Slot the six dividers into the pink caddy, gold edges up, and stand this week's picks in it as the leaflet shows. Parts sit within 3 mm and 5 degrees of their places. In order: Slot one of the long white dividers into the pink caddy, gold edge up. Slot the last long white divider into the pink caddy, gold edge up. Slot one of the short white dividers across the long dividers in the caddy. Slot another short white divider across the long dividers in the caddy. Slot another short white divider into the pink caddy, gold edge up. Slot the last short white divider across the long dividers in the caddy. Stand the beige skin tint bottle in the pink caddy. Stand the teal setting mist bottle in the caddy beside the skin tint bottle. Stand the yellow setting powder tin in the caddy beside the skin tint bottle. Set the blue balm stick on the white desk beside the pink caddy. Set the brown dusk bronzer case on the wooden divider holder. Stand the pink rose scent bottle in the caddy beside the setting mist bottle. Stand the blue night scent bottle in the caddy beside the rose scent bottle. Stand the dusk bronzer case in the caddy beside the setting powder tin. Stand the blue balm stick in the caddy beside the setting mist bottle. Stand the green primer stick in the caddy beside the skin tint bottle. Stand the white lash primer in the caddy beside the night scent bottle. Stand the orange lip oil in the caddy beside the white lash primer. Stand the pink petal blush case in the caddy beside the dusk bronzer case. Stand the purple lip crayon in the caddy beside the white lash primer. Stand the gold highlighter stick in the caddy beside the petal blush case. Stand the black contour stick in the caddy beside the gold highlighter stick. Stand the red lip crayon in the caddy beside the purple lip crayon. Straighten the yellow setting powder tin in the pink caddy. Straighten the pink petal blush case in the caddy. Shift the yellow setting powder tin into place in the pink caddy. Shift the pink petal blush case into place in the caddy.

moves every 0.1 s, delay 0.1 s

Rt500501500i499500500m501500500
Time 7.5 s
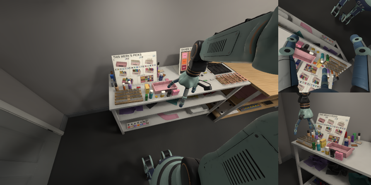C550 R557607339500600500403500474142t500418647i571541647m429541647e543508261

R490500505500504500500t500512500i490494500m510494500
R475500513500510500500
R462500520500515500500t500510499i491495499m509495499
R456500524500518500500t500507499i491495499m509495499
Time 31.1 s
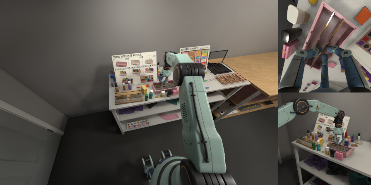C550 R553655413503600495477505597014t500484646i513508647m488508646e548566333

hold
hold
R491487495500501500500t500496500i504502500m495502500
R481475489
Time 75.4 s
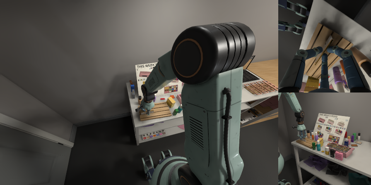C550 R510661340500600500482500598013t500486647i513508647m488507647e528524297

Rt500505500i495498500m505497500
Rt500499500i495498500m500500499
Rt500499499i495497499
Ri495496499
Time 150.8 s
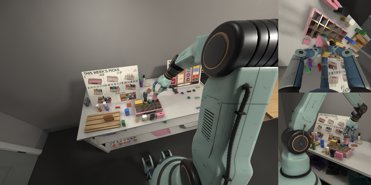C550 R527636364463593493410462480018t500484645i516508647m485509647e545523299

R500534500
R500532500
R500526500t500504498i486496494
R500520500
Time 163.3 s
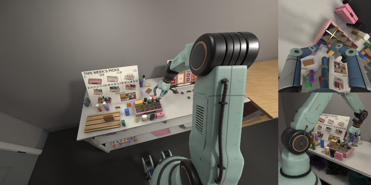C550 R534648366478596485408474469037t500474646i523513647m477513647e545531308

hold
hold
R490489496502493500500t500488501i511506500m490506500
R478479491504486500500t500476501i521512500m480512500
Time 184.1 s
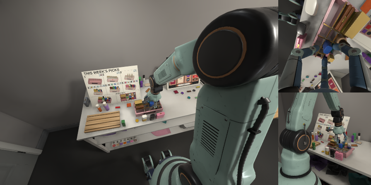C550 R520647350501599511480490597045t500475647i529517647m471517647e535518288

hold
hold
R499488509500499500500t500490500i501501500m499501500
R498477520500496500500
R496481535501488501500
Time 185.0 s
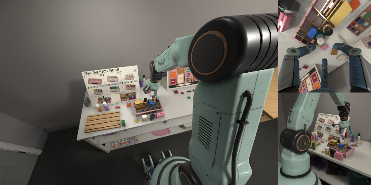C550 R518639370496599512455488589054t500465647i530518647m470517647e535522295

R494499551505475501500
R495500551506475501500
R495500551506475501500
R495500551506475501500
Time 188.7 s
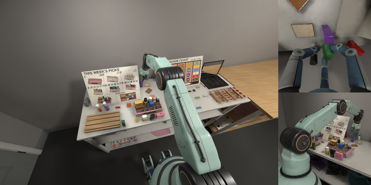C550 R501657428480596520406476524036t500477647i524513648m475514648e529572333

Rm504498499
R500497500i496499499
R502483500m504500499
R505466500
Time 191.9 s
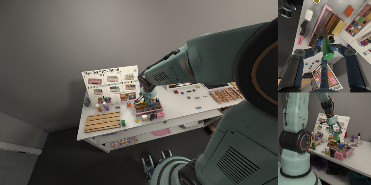C550 R511628346508596527476476594032t500481647i523512648m476513648e538511271

hold
hold
hold
hold
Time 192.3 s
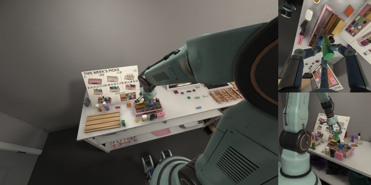C550 R511628346508596527476476594032t500481647i523512648m476513648e538511271

hold
R498501502
R497504503
R498514502
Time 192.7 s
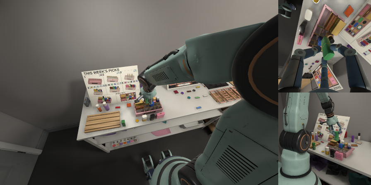C550 R510629347508596527476476594032t500481647i523512648m476513648e537511272

R499523501
R500528501
R500528500
R500528500
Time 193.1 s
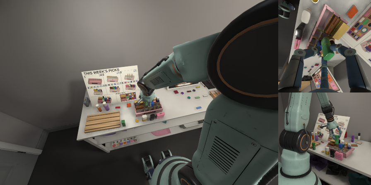C550 R510637347508596527476476594032t500481647i523512648m476513648e534513278

R500527500
R500522500
R500515500
R500507500
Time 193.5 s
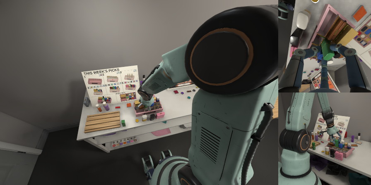C550 R510649347508596526476476594032t500481647i523512648m476513648e530517285

hold
hold
hold
hold
Rt500497500i502501500m498501500
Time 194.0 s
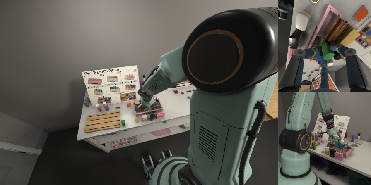C550 R510650347507596526476476594032t500481647i523512648m476513648e530518287

Ri502501499m498501499
Rt500496499i502501499m498501499
Rt500496500i503502500m497502500
Rt500496500i503502500m497502500
Ri502502500m497502500
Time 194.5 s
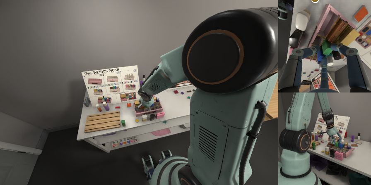C550 R510650347507596526476476594039t500476646i526513647m474514647e530518287

Ri502502499m498502499
Ri502502499m498502499
Rm498502499
Ri503502500
Rm499501500
hold
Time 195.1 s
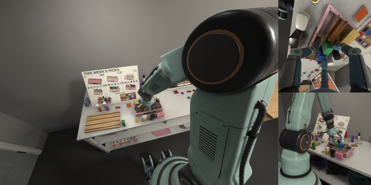C550 R510650347507596526476476594047t500474646i529517647m470517646e530518287

R500499500
R500492500
R500484499
R500482499
R500485499
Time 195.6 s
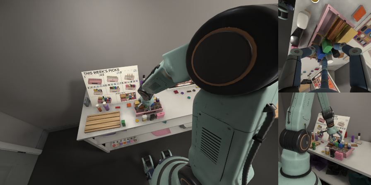C550 R510647347507596527476476594049t500474646i531517647m469518646e531517284

R500492500
hold
hold
hold
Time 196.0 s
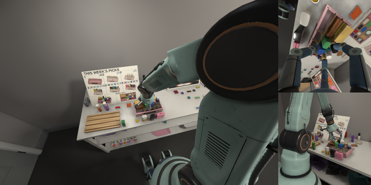C550 R510643347507596527476476594049t500474646i531517647m469518646e532515281

hold
R501492514500499501500i495498500m508495500
R503485530501497502500
R504488543501496503500i495498500m504498500
R505495550501494504500i496497500m503498500
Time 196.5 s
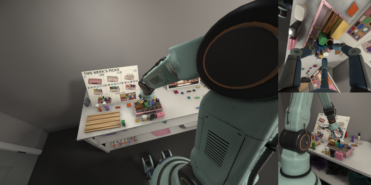C550 R510640353506596527474475593042t500474646i528516647m474515646e533515282

R505499554502493504500i499499500m501500500
R505500555503493504500t500505499i494496498m507496498
R505499555503494504500t500500501i498499500m501500500
R505499555503494504500t500505499i493496498m506496498
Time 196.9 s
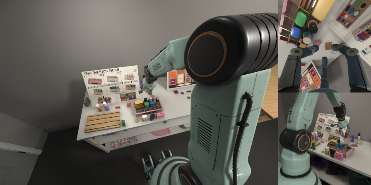C550 R512639376498596529468472590036t500475646i524514646m478513646e533521294

R505500554503493504500t500498501i500500501m498501501
R505500554503493504500t500498500
R505500554503494504500
R505500554504494504500
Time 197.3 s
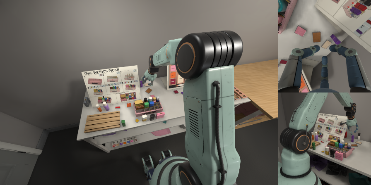C550 R514638400489594532461467586033t500475647i521512646m479512646e534531308

R505500554504494504500
R503501554504494503500
R494508548503496502500
R484515539502498501500
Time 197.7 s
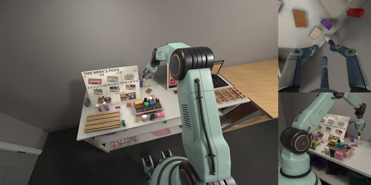C550 R516639424481592534456461581035t500474646i522513647m478513646e537547322

R480516523
R482514507
R489509500
R495504499
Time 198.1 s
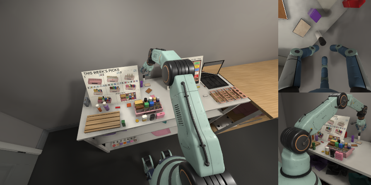C550 R509645435480592535454460579035t500474646i522513647m478513646e534561330

hold
R499500500
hold
hold
hold
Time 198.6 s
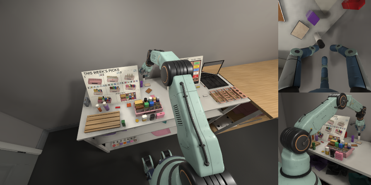C550 R508646435480591536455459579035t500474646i522513647m478513646e533562330

R499511500
R499522499
R499523499
R500516500
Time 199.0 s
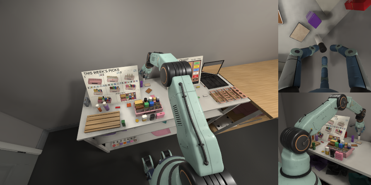C550 R507651434480591536455459579035t500474646i522513647m478513646e533564331

R500508500
hold
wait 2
Rt500505500i496497500m504498500
hold
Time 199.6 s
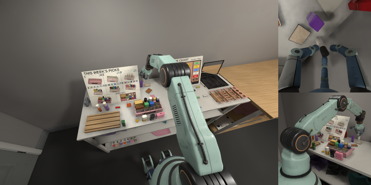C550 R507655434480591536455459579035t500474646i522513647m478513646e532565332

Rt500505500i495497500m504498500
Rt500505500i495498500m504498500
Rt500505500i495498500m504498500
Rt500505500i495497500m504498500
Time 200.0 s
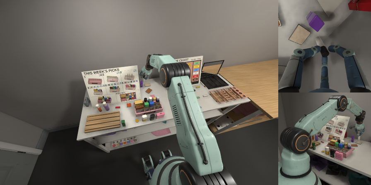C550 R507655434480591536455459579024t500480647i517509647m482510647e532565332

Rt500501499i498499499m501499499
Rt500503498i495497497m505497497
Rt500507496i491494494m509494495
Rt500509496i489494494m511494494
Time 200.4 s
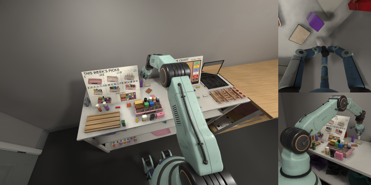C550 R507655434480591536455459579020t500482646i515509647m483509646e532565332

R502492500
R504477501m510495495
R508463502
R513455502
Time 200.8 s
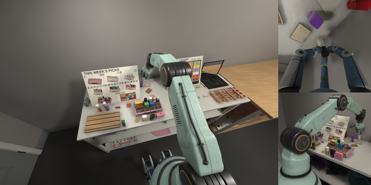C550 R508651434480591536455459579018t500483646i514508646m484509646e533563331

R517453500
R519453496
R518461485
R517473469
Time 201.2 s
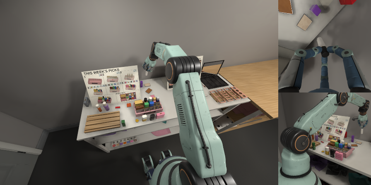C550 R515631434480591536455459579018t500483646i514508646m484509646e537555327

R515486457
R512494451
R511499450499500500500
R511501450
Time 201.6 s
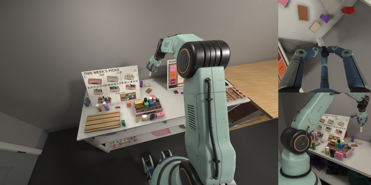C550 R521623418480591536455458579018t500483646i514508646m484509646e540536313

R511501450
R511501450
R511501449499501500500
R511501450
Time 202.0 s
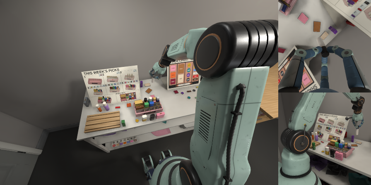C550 R526623396480591536455459579018t500483646i514508646m484509646e542522297

R511501450
R511501450
R510501451
R510503453499500500500
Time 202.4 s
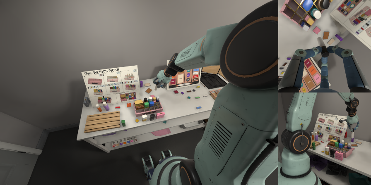C550 R531623374480591536456459580018t500483646i514508646m484509646e543514281

R508506461
R505509475
R503509487
R502506494
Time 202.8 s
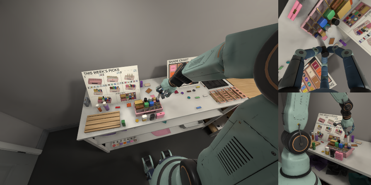C550 R535625358480591536456459580018t500483646i514508646m484509646e543510270

hold
hold
hold
hold
hold
